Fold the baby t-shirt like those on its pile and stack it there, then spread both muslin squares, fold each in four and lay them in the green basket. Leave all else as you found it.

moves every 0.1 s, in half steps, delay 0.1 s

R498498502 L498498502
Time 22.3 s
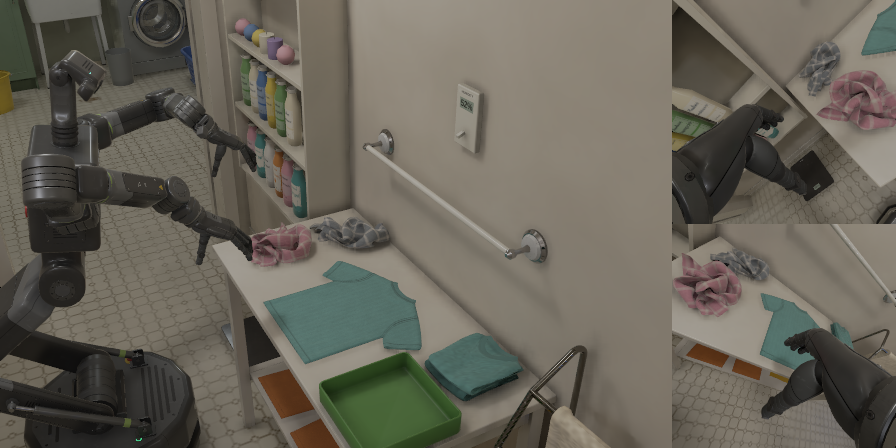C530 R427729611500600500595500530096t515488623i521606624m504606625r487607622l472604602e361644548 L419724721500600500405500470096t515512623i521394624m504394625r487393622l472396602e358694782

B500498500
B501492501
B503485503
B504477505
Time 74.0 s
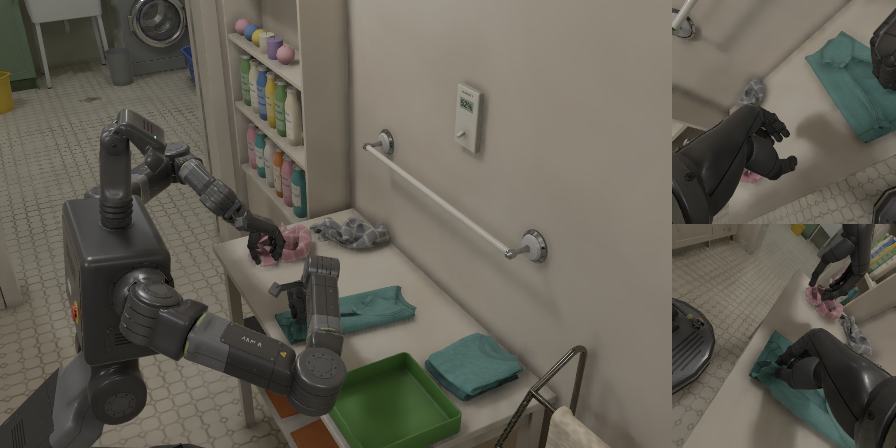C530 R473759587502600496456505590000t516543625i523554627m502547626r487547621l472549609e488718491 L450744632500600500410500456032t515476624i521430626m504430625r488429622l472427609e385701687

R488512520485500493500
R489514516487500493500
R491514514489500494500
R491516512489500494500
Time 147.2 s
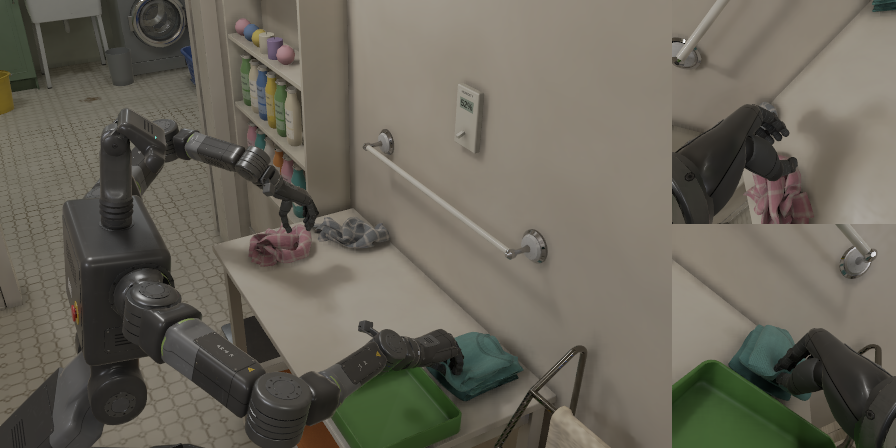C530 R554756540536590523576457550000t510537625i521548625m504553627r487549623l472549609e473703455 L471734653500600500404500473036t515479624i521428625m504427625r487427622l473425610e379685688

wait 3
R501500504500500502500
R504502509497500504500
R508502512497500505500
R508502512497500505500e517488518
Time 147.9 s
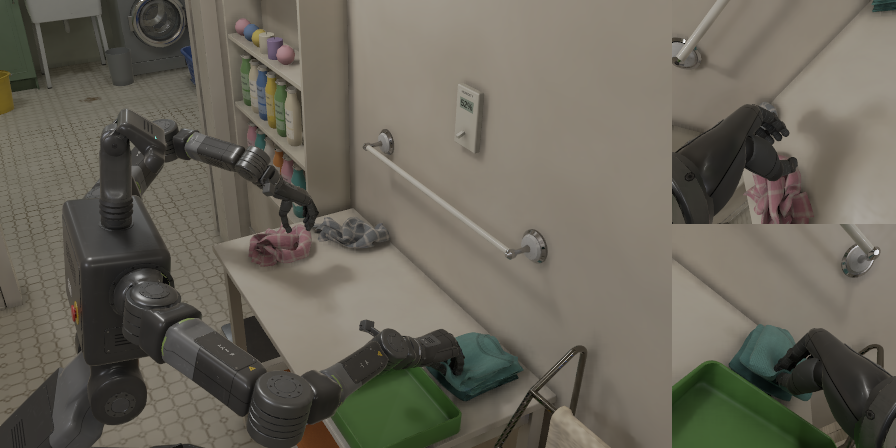C530 R555756541535591523576459550000t510537625i521548625m504553627r487549623l472549609e474702456 L470734653500600500404500473036t515479624i521428625m504427625r487427622l473425610e379685688

R507502514497500504500
R507504514497500504500
hold
hold
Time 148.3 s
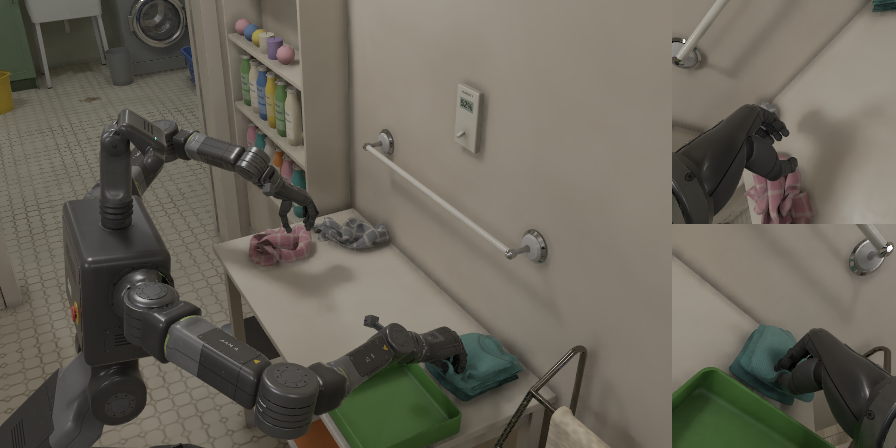C530 R556757543532593520578462551000t510537625i521548625m504553627r487549623l472549609e477701460 L470734653500600500404500473036t515479624i521428625m504427625r487427622l473425610e379685688

R500502502
hold
hold
R500502502499500504500i497484492
R500502502497500505500t507525490i498492496m500494496r500503500l499504501
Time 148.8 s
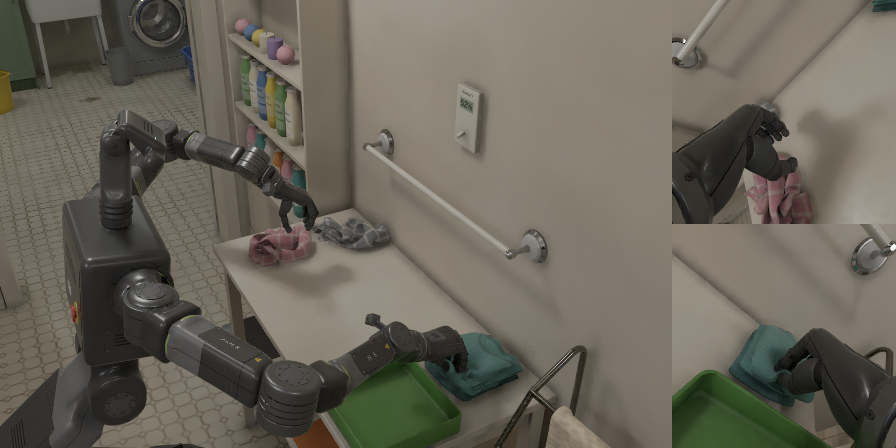C530 R557757543532593520578463551000t510537625i521548625m504553627r487549623l472549609e477701460 L470734653500600500404500473036t515479624i521428625m504427625r487427622l473425610e379685688

R500500502497500505500t505505497i499509501m500506498r500512500l499512501
R500500502497500505500t505490500i500518501m500513500r500516500l500518500
R502498502496500507500t505485500i501520500m501511499r501517499l501519500
R502496502496500507500t503484501i500517500m500513500r500510499l501511499
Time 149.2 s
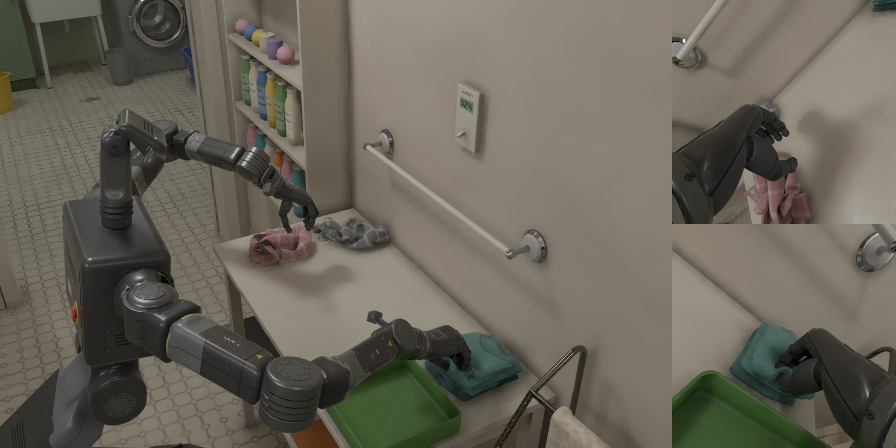C530 R557757543528594518579467551006t513537623i521556625m504560625r487559622l471560610e478699461 L471734653500600500404500473036t515479624i521428625m504427625r487427622l473425610e379685688

R500494502497500505500t501493500i500512499m500510499r500505499l501505499
R498492500495500505500t500499500i500507499
R498484500494500507500m500499500
R498474500494500507500
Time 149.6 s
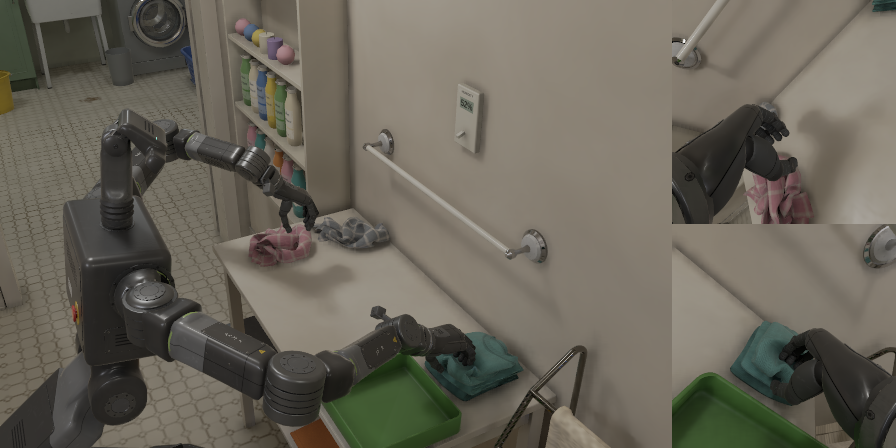C530 R557757543524596515581472552035t516523624i521573624m504573625r487570621l472572609e479697463 L471734653500600500404500473036t515479624i521428625m504427625r487427622l473425610e379685689

R496470499494500507500i500497501m500497501
R496468499494500507500i500495501
R496468499494500509500t500502500i500501501r500498500l500498500
R498468498496500509500t500511498i500498499m500497499l500497500
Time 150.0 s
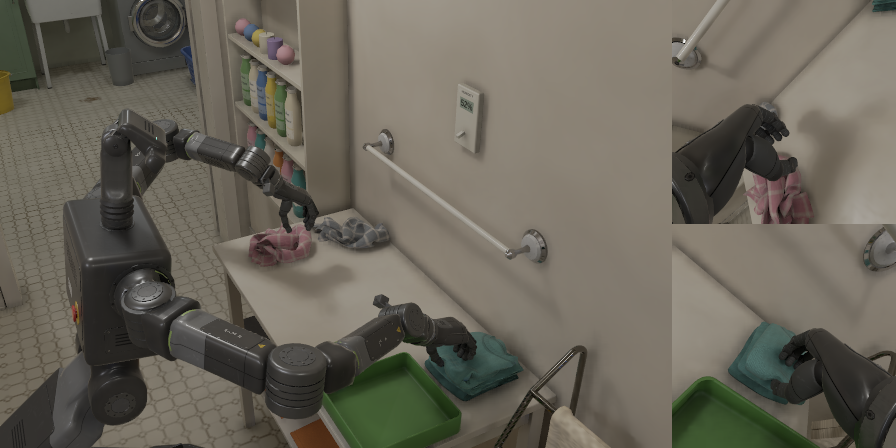C530 R556751543518598511582479553032t515524624i521571625m504570626r487570621l473572609e480693464 L471734653500600500404500473036t515479624i521428625m504427625r487427622l473425610e379685689

R507466487494496507500t499500500i500498500m500499500r500501500l500501500e501478504
R518464473494494507500t500501500m500498500r500497500l500497500
R525460468494492507500t500495501i500498501m500501500r500501500l500502500
R525462466494492509500i500499500
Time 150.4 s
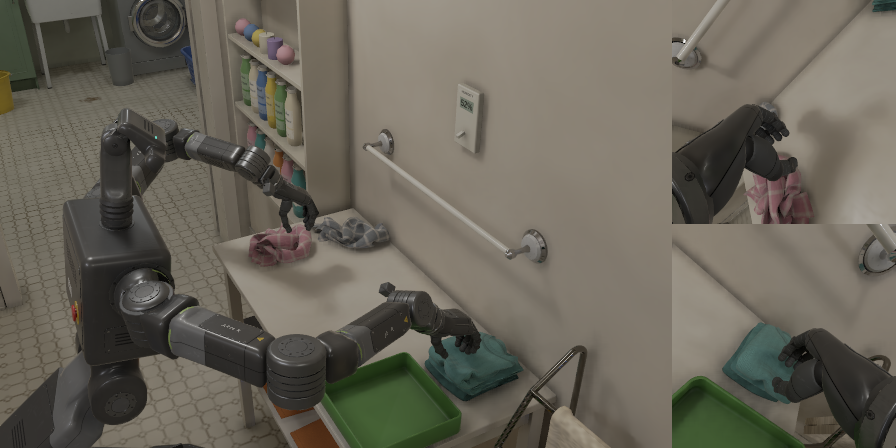C530 R559744539512599508582486556027t515527624i521570625m504568625r487567621l472569609e480689465 L470734653500600500404500473036t515479624i521428625m504427625r487427622l473425610e379685688

R525460468494492507500
R525460470494492507500
R525460470494492507500
R525462468494492507500
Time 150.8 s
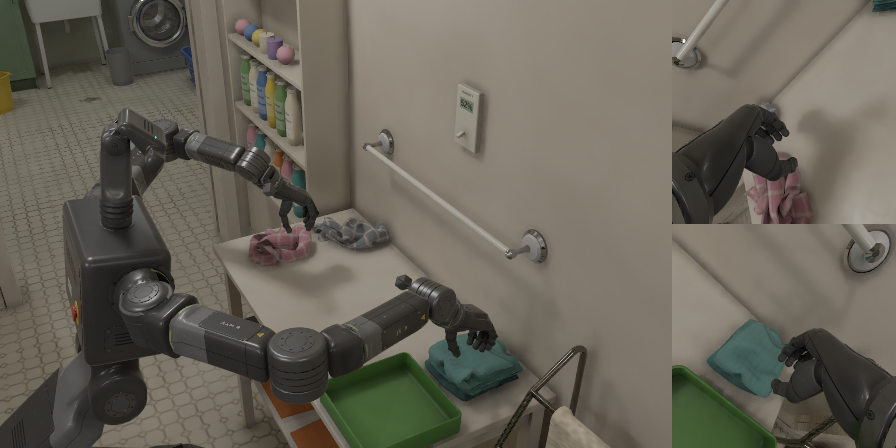C530 R564738533506600505579492561029t515525624i521569625m504569625r487569621l472572609e481688466 L471734653500600500404500473036t515479624i521428625m504427625r487427622l473425610e379685688

R525462468494492507500
R522464472494494507500
R512474482495496505500
hold
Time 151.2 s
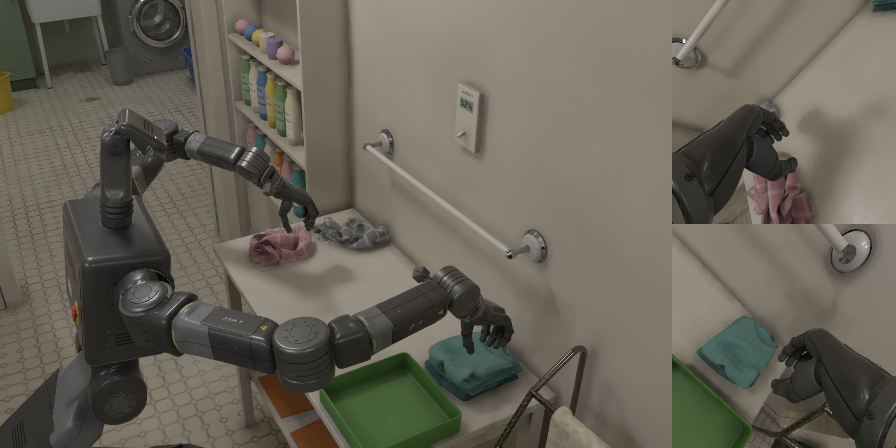C530 R569730527500600501576499565029t515525624i521569625m504569625r487569621l472572609e484686471 L471734653500600500404500473036t515479624i521428625m504427625r487427622l473425610e379685688

hold
R498498500
hold
Rt504501500i500504501m500501501
Rt527513498i501524500m500514504r500506501l500501500
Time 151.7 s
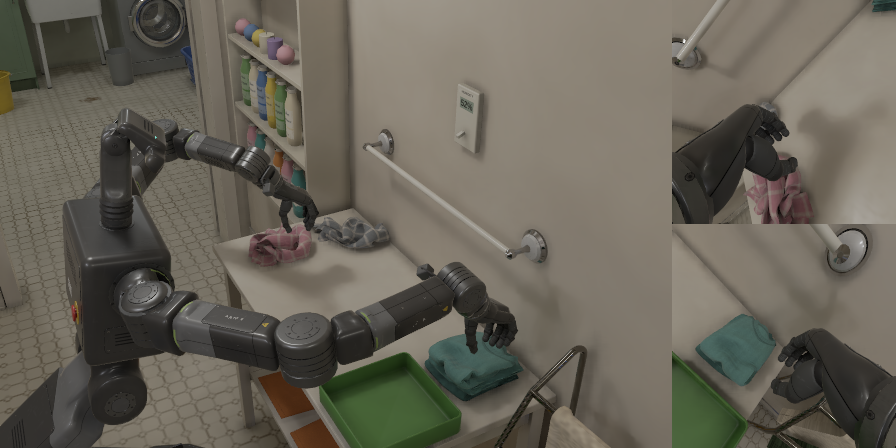C530 R569729526499600500575501566030t515525624i521569625m504569625r487569621l472572609e484686472 L471734653500600500404500473036t515479624i521428625m504427625r487427622l473425610e379685688

Rt547533486i503549491m500542502r499523502l497509500
Rt545551469i504557479m500560492r497553493l492525495
Rt520559458i504546473m500564474r496563478l490539485
Rt493549462i502524482r497543479l492535481
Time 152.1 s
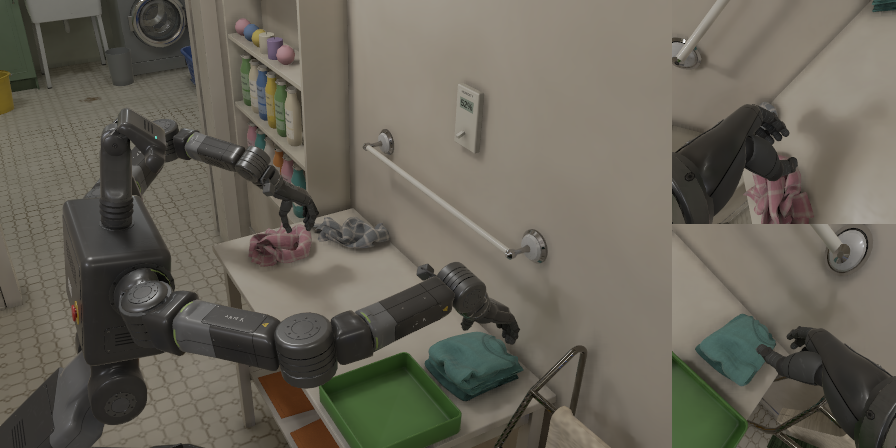C530 R569729526499600500575501566044t569566603i525626612m504623624r485611620l467590607e484686472 L471734653500600500404500473036t515479624i521428625m504427625r487427622l473425610e379685688

Rt485527480i501511490l496521485
Rt489509494i501504496m501506494r499508492
Rt495502500l499506494
R497512516503502495500
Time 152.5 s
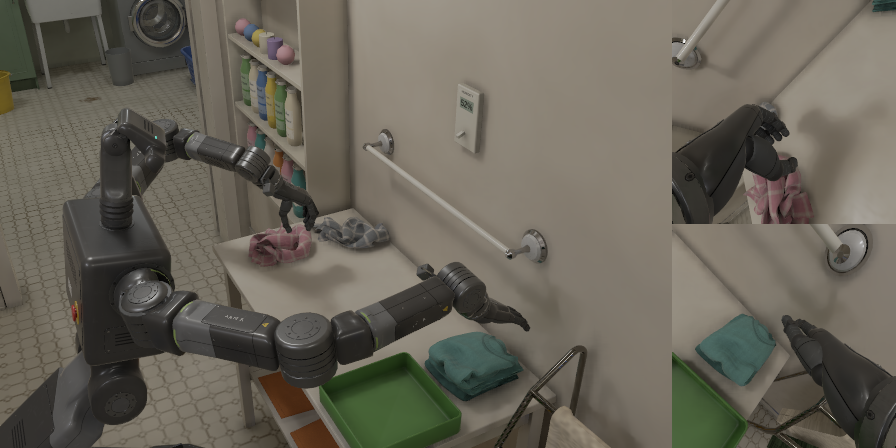C530 R569729526500600500575501566031t557603575i527643597m504653602r482644599l461620588e484686472 L471734653500600500404500473036t515479624i521428625m504427625r487427622l473425610e379685688

R495538542509506488500t499501500e496512491
R494560560511508484500e497518493
R495566562512510482500t500501499
R494564556514510480500
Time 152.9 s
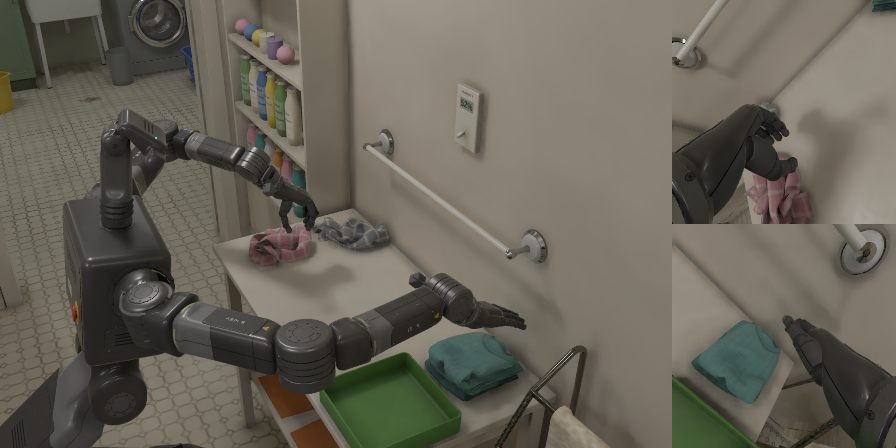C530 R569738535508600505578490562030t556603575i527644597m505654602r482645598l460623585e484688471 L471734653500600500404500473036t515479624i521428625m504427625r487427622l473425610e379685689

R493560545514510480500t501500499
R491556535514508480500
R490552531511508484500t499500500
R489552524511506488500
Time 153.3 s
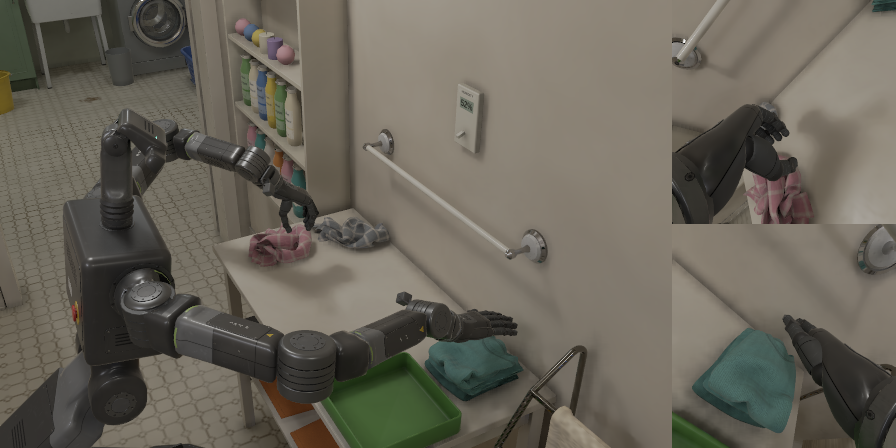C530 R569751544522597514579474555030t557604574i527644597m505653602r482645598l460623585e484693470 L470734653500600500404500473036t515479624i521428625m504427625r487427622l473425610e379685689

R489550522509506488500
R492546517509506488500
R493542513509506486500
R495538505508506489500
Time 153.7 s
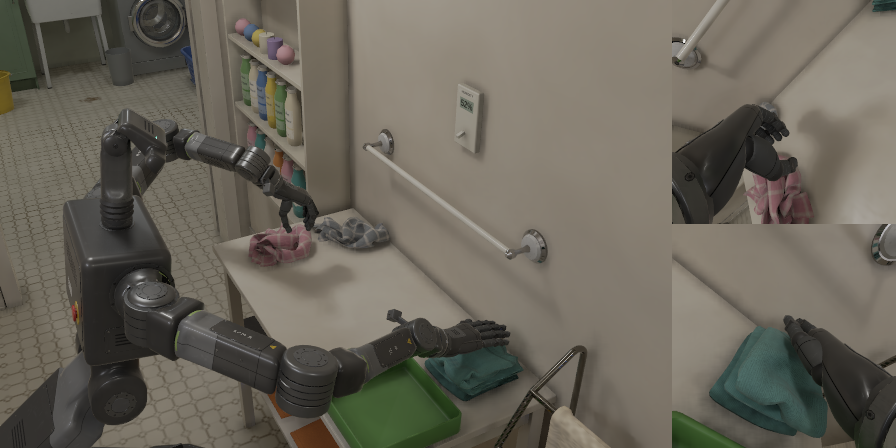C530 R568761549531593519579464550030t555604574i527644597m505653602r482645598l460623585e484701471 L471734653500600500404500473036t515479624i521428625m504427625r487427622l473425610e379685689

R496534499
R500528500
R500526500
R498522500
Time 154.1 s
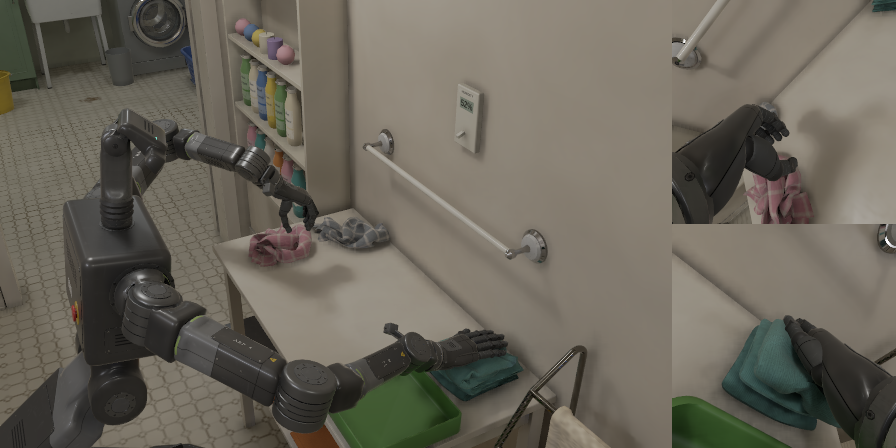C530 R567769549534592521579460547030t555604574i527644597m505653602r482645598l460623585e482710471 L470734653500600500404500473036t515479624i521428625m504427625r487427622l473425610e379685689

R498518500
R498514500
R498508500
R498506500
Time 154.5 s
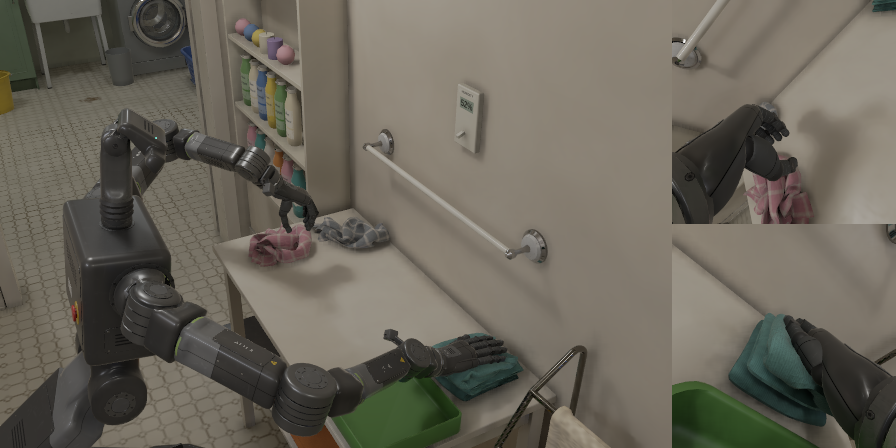C530 R567772549534592521578460547030t555604574i527644597m505654602r482645598l460623585e482713472 L470734653500600500404500473036t515479624i521428625m504427625r487427622l473425610e379685689

Re503498505
Rt501500500
hold
Ri499499501m499500500
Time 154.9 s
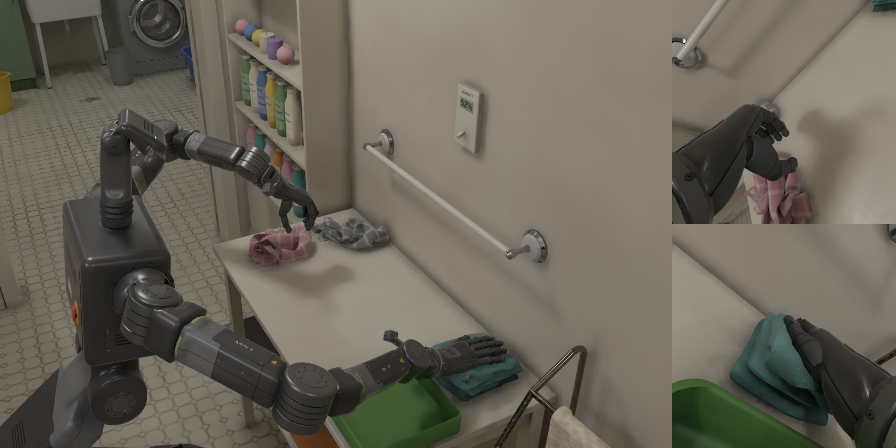C530 R567773549534591521578460547030t556604574i527644596m505654602r482645598l460623585e482713472 L470734653500600500404500473036t515479624i521428625m504427625r487427622l473425610e379685688

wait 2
Rm500499500
hold
R498488498t499500501i500499500
R498474498
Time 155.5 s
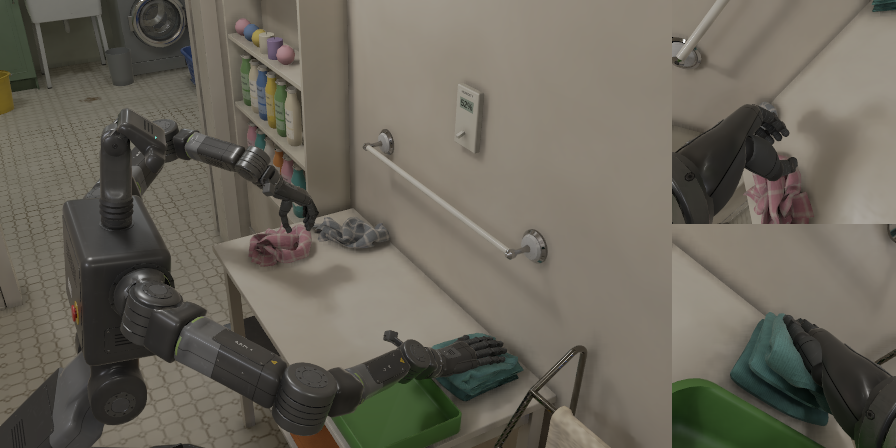C530 R567773549534591521578460547029t556604574i526643597m504653602r482645598l460623585e482713472 L470734653500600500404500473036t515479624i521428625m504427625r487427622l473425610e379685688

R498462498t500500501m500501500
R496458499
R496456499t499501500i500500501
R496456499
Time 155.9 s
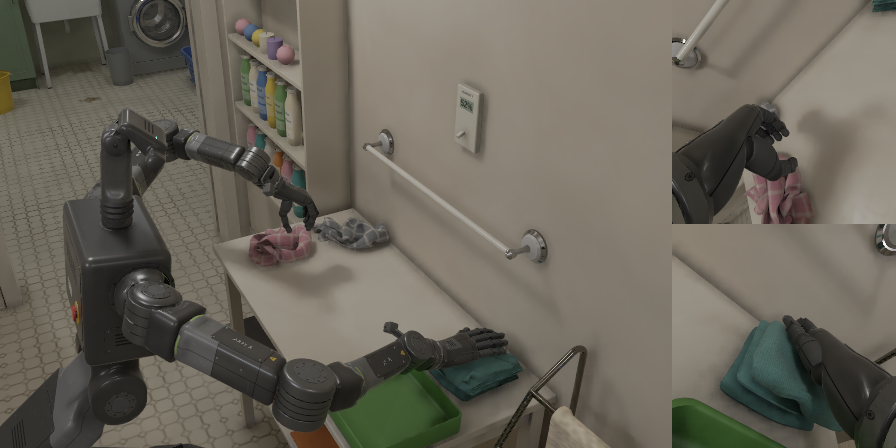C530 R567766549534592521579460547030t556604575i526643597m504654602r482645598l460623585e482709470 L471734653500600500404500473036t515479624i521428625m504427625r487427622l473425610e379685689

R494454501498498502500i501501500
R490454500495498505500t498501500e505456497
R484450499494498509500t501500500
R476448497491496512500
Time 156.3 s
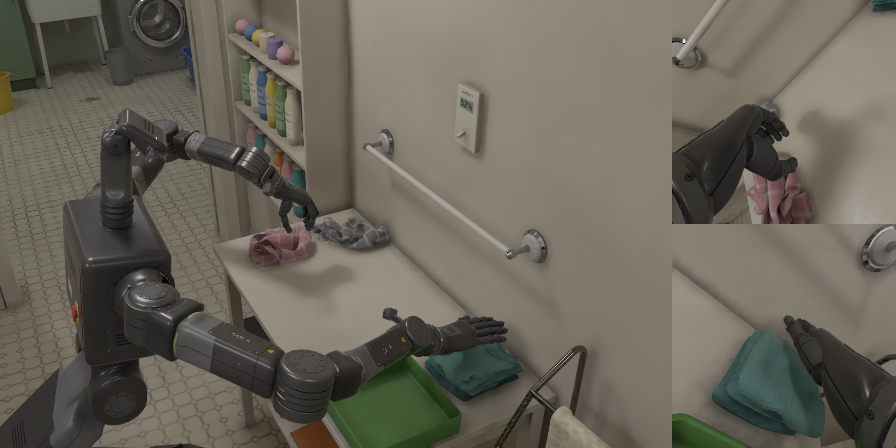C530 R565756549531593519579464549030t555604575i527644597m504654602r482645598l460623585e483700468 L471734653500600500404500473036t515479624i521428625m504427625r487427622l473425610e379685689

R466448497491496514500t500500499
R456446497491496514500t501500500
R446446497491494514500
R440446494491494514500
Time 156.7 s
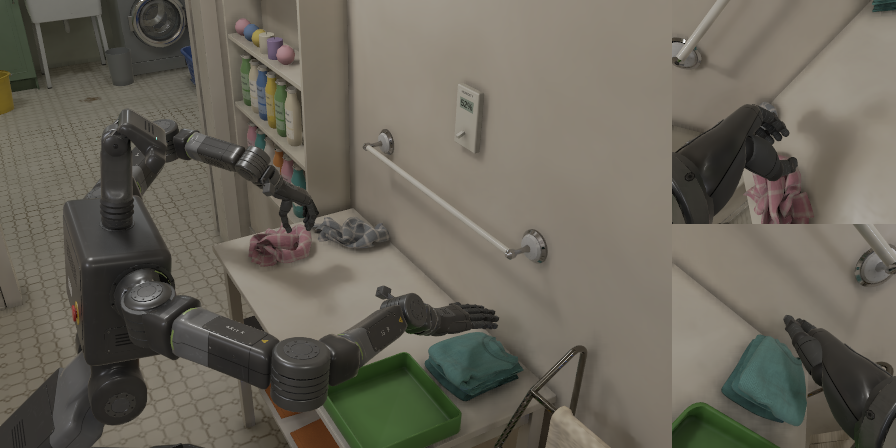C530 R558747548522596514581474553030t556604574i527644597m504654602r482645598l460623585e482693466 L471734653500600500404500473036t515479624i521428625m504427625r487427622l473425610e379685689

R434444494491496514500
R428442493491496514500t499500500
R422442494491496512500e482474478
R420442492491496512500e482474480
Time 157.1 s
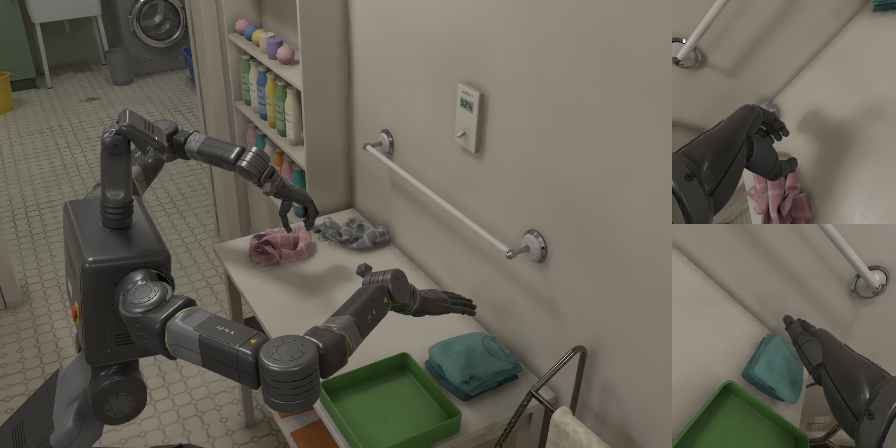C530 R544736546512599508581485557030t555604574i527644597m504654602r482645598l460623585e478688461 L470734653500600500404500473036t515479624i521428625m504427625r487427622l473425610e379685689

R444460494494496509500e486480487
R476480499497498505500e496490497
hold
R500500500 L500500500
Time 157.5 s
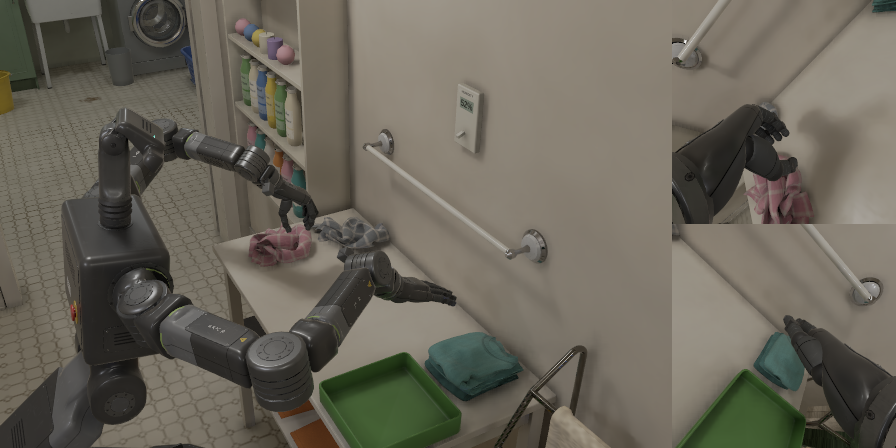C530 R534729545507600505580492559030t555604574i527644597m504654602r482645598l460623585e475685458 L470734653500600500404500473036t515479624i521428625m504427625r487427622l473425610e379685688

hold
hold
hold
Rt507495503i499497504m500498501
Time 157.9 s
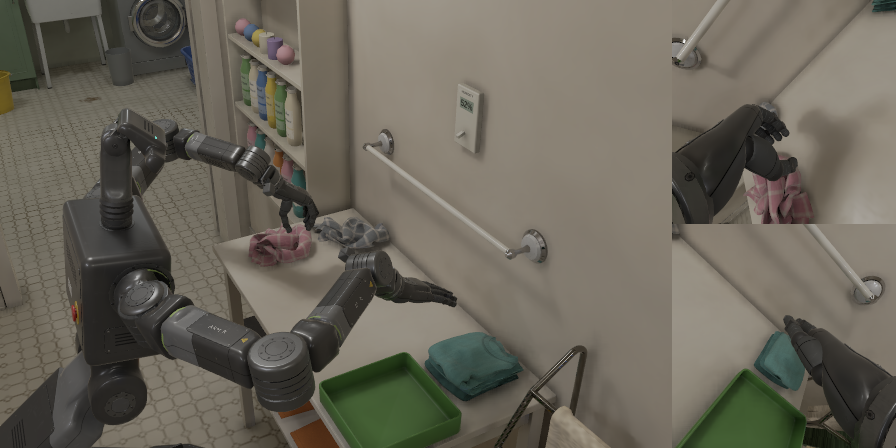C530 R535729545507600505580492559030t555604574i527644597m504654602r482645598l460623585e475685458 L471734653500600500404500473036t515479624i521428625m504427625r487427622l473425610e379685688

Rt522473517i497488513m500490509r501496504l500499501
Rt518444535i496478519m500474518r502486513l503496505
Rt488419545i496472520m500471517r504476518l506491510
Rt442411532i497480512m500472512r504470518l509486513
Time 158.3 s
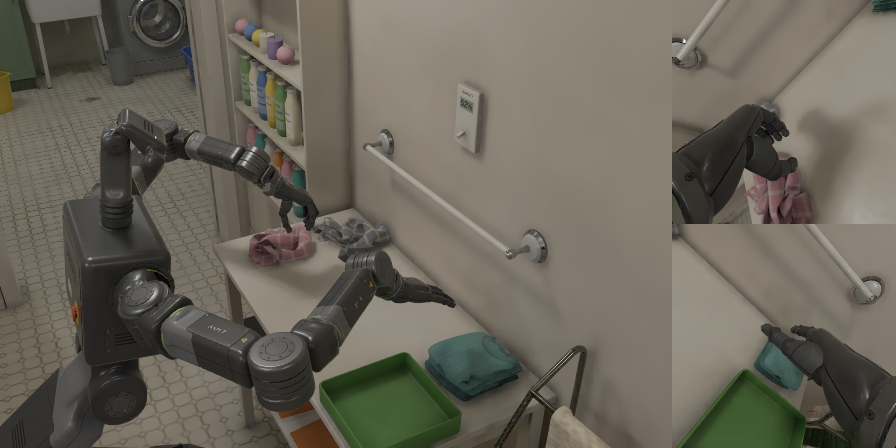C530 R535729545507600505580492559051t577565600i524627613m504634617r484635607l462620589e475685458 L471734653500600500404500473036t515479624i521428625m504427625r487427622l473425610e379685688

Ri498484508m500481506l508489509
Rt464470500m500486503r501487505
Rt488489497l502496503
R498498502t495499500i500498501m500495500r500496500l501496503 L498498502
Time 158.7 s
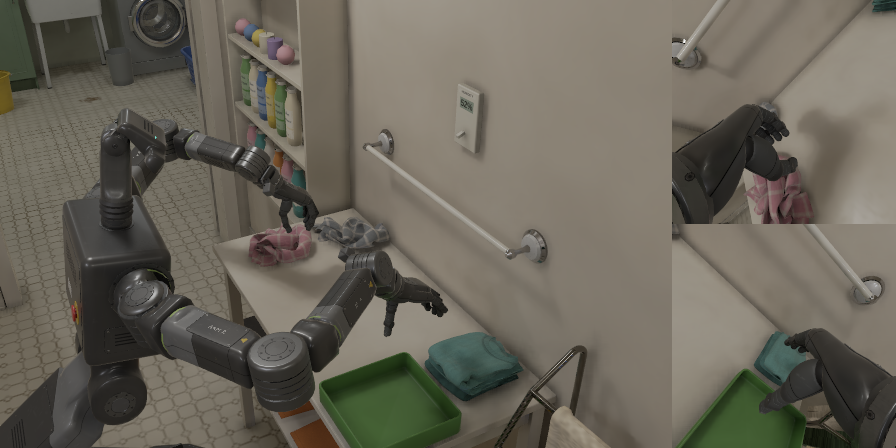C530 R535729545507600505580492559096t518491624i521606624m504608625r487608621l471607600e475685458 L471734653500600500404500473036t515479624i521428625m504427625r487427622l473425610e379685688

R481500521502496498500t498504501m500498500r500496500l501495503 L481488523500508500500
R460500545505492495500t499510502i500496501m500498500r500494500l501495503 L461478549500516500500
R445502560506488493500t500503501i500497501m500497500r500497500l501498501 L447470567500522500500
R442502564506488493500t500502500i500494501m500494500r500495500l500498501 L445470568500524500500
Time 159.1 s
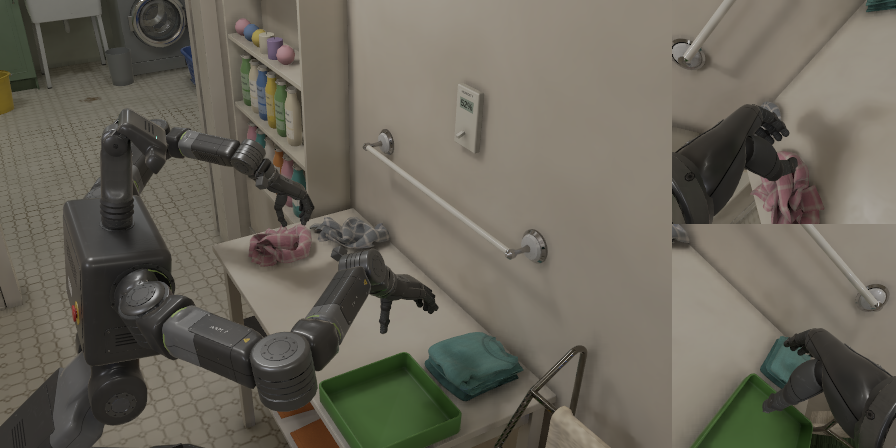C530 R530730551509599507578489561093t515496625i521602625m504605625r487602622l472602604e476685459 L466731659500600500402500480036t515479624i521428625m504427625r487427622l473425610e373685690

R444504562505488495500t500501499i500494500r500495500l500496502 L448472565498524500500
R447506560505488495500m500494500r500495500l500496502e517498524 L449474561500524500500
R447508560505488495500t499502499i500497499m500495500r500495500l500496502e519494528 L449474559500526500500
R444506562506488493500t499504500i500496500m500494500r500495500l500496502 L447474556500526500500
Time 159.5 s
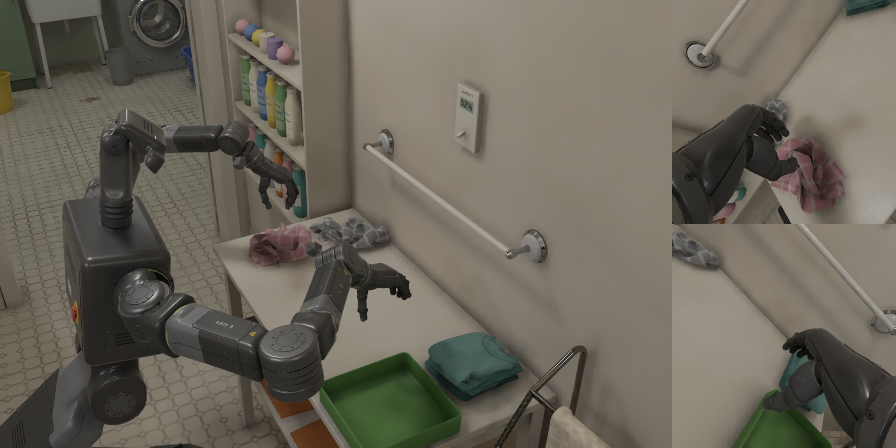C530 R519731564512599512572483568085t515498624i521596625m504598625r487596622l472596607e479685463 L455726673500600500400500497036t515479624i521428625m504427625r487427622l473425610e357688690

R444508562506488493500t500505500i500495500m500495500r500495500l500496502 L448476555500524500500
R444510562507488495500t500505500i500494500m500494500r500495500l500496501 L448480553500524500500t500502500i500498500m500498500r500498500l500498500
R444510562507488495500t500505500i500495500m500495500r500495500l500495501 L449480551500524500500i500497500
R445508560507488495500t500505500i500495500m500495500r500495500l500496500e523504548 L449478547502522500500i500498500
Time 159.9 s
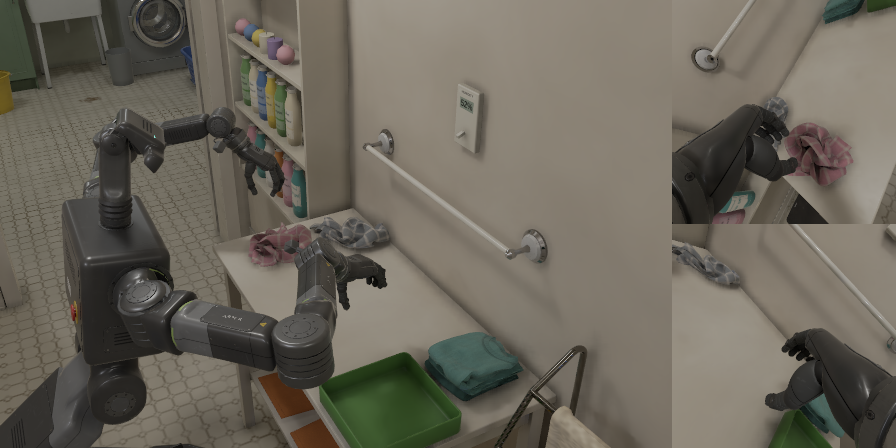C530 R507733578515597517565477573072t515503624i521589625m504591625r487590621l473588609e484685471 L444722684500600500401500515038t515479624i521427625m504426625r487426622l473424610e346689689

R445508560508488493500t500505500i500495500m500495500r500495500l500499499e522506550 L448480542502520500500t500504500i500497500m500497500r500497500l500497500
R445510560508490493500t500504500i500495500m500495500r500495500l499502499e524512554 L448480542500518500500t500502500i500499500m500498500r500498500l500498500
R442512562509490494500t500504500i500495500m500495500r500496500l499503498e522520560 L449482540500518502500t500505500i500495500m500496500r500495500l500495500
R442514562511490494500t500504500i500495500m500495500r500496500l499503498e520524563 L449484538500520502500t500502500i500498500m500499500r500498500l500498500
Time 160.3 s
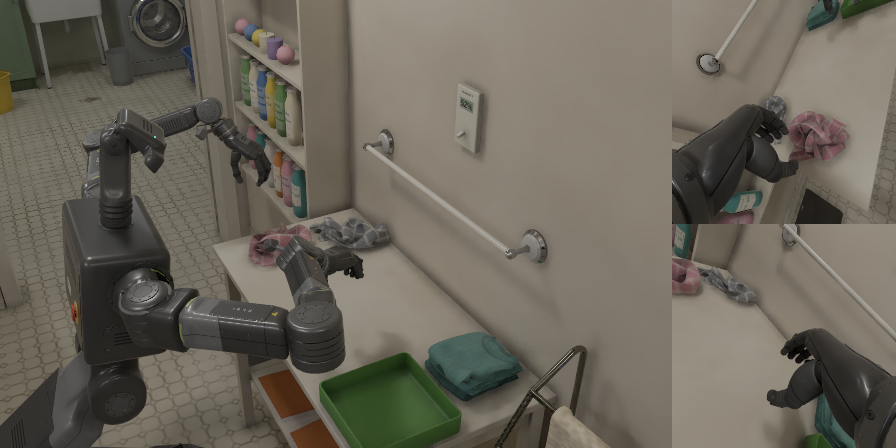C530 R495736593518595524557470576059t515509624i521582625m504584625r487583621l473583611e490688485 L432718695500600500405500530045t515483624i521423625m504423625r487423622l472420610e338691687

R442514564511492494500t500505500i500497500m500496500r500497500l499503498 L448482536500520500500t500505500i500495500m500495500r500495500l500495499
R442514562509492494500i500498500m500499500r500496500l499508498 L448482534502520500500t500501500i500499500m500499500r500499500l500499499
R440514561510490492500t501513498i500493499m500497499l499508498 L449484530502518500500t500506500i500495500m500494500r500495500l500496500
R440516561512490492500t500503500i500496500m500496500r500497500l499503499e507534575 L449486528500518500500i500496500r500496500l500498500
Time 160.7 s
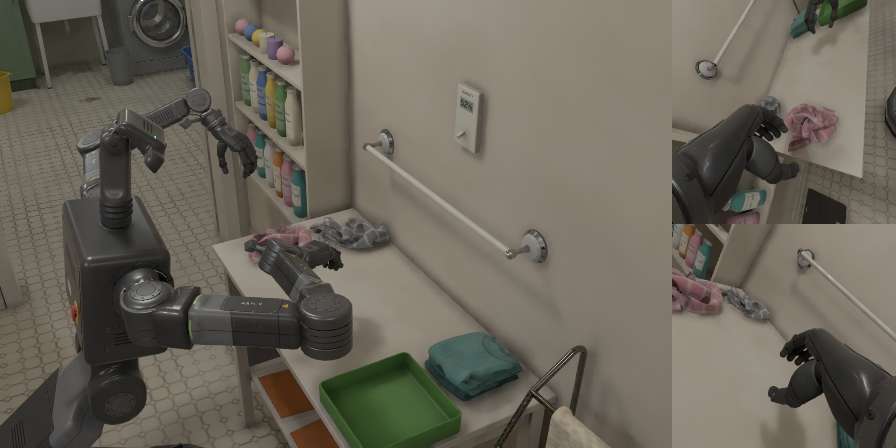C530 R484738605520593531551463577051t515514624i521579625m504580625r488579622l473586610e492693495 L423715702500600500409500542051t514486624i521420625m504420625r487419622l472417609e336691686

R442518562511492494500t500502500m500498500r500498500l500493500e505534577 L464490517500514500500l500498500
R444518562511492494500t500506500i500497500m500497500r500497500l500488500e498534577 Ll500498500
R447520560509490494500t500501500i500499500m500497500l500500499e495538574
R447518560509490494500t500503500i500498500m500498500r500497500l500499499e489538571 L500496498
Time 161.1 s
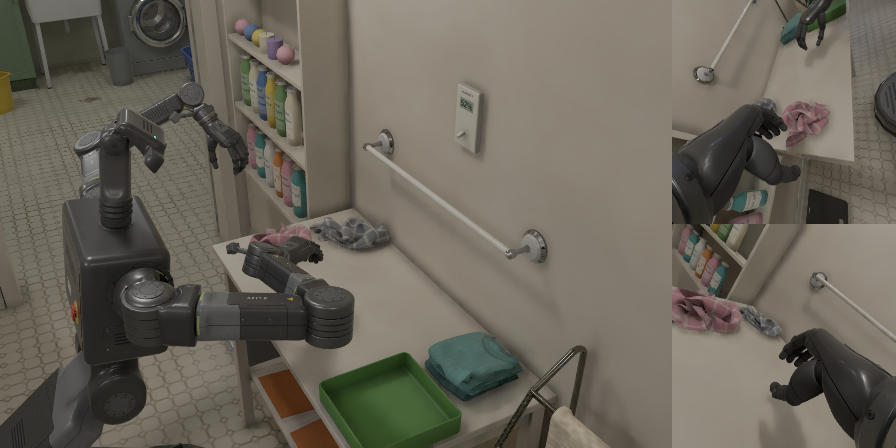C530 R471743620522589540544454577037t515522624i521573625m504576625r488575622l472580610e493702515 L417714705500600500413500549060t514491624i521416625m504416625r487416622l472413609e334691686

R449520559511492494500t500498500i500500501r500499500e486540569
R451518557511492494500t500500501i500499500r500498500l500493500e482536566
R454522556509494494500t500506499i500497499m500498499e481536563
R456520554507496495500t500501500i500498500m500497500r500498500e476534565
